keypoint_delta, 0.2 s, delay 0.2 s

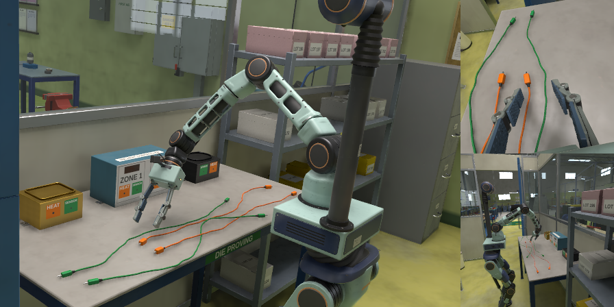R -188 638 1465, -26 74 -62, -92 0 39, 60. Base. Camera 1515, 3 27 96, 99 -11 0

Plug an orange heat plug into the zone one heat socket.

R502506480478500510522500490 B500500500
